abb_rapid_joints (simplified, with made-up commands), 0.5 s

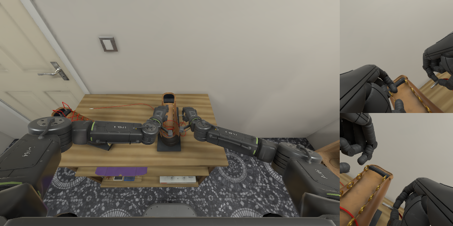R joints 45 38 -79 100 -17 -47 99, 578 -74 158, 46 29 -84, 88 1 48, 0, tips 15 31 90, 16 44 92, 5 38 54, -9 36 48, -18 35 44. L joints 65 32 -103 106 -19 -61 110, 556 14 196, 53 -26 -81, -81 13 -57, 6, tips 14 -26 90, 15 -53 91, 6 -37 62, -8 -33 55, -18 -33 50. Torso joints 848. Base. Head 0 50. Camera 131 0 713, 64 0 -77, 0 -100 0
T_ROB_R: MoveAbsJ [45.1,37.8,-78.6,99.9,-17.0,-46.8,99.3], v10, fine, tool0;
T_ROB_R: g_MoveTo 0.0;
T_ROB_R: Set_thumb [14.8,31.0,90.0];
T_ROB_R: Set_index [16.1,44.5,92.0];
T_ROB_R: Set_middle [5.3,37.7,53.6];
T_ROB_R: Set_ring [-8.9,35.6,48.2];
T_ROB_R: Set_little [-18.2,34.6,43.9];
T_ROB_L: MoveAbsJ [65.0,32.1,-103.1,106.0,-18.9,-60.5,109.8], v10, fine, tool0;
T_ROB_L: g_MoveTo 6.1;
T_ROB_L: Set_thumb [14.4,-25.9,90.2];
T_ROB_L: Set_index [15.0,-52.5,91.4];
T_ROB_L: Set_middle [5.7,-36.7,62.1];
T_ROB_L: Set_ring [-8.0,-33.4,55.2];
T_ROB_L: Set_little [-17.6,-33.1,50.4];
Set_torso [847.8];
Set_base [0.0,0.0,0.0];
Set_head [0.1,50.1];

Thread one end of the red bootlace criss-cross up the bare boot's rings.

T_ROB_R: MoveAbsJ [47.7,33.0,-79.5,90.7,-0.8,-42.4,96.6], v80, fine, tool0;
T_ROB_R: Set_thumb [15.6,34.9,88.5];
T_ROB_R: Set_index [16.4,41.0,89.7];
T_ROB_R: Set_middle [5.3,37.2,54.0];
T_ROB_R: Set_ring [-8.6,35.3,48.4];
T_ROB_R: Set_little [-17.9,34.7,43.8];
T_ROB_L: MoveAbsJ [55.9,26.5,-101.1,93.6,-34.9,-58.9,122.2], v100, fine, tool0;
T_ROB_L: g_MoveTo 6.3;
T_ROB_L: Set_thumb [14.4,-26.1,90.4];
T_ROB_L: Set_index [15.0,-53.2,91.7];
T_ROB_L: Set_middle [5.6,-36.6,61.3];
T_ROB_L: Set_ring [-8.1,-33.9,54.8];
T_ROB_L: Set_little [-17.4,-33.1,50.5];
Set_base [0.0,0.1,0.0];
Set_head [0.0,50.0];
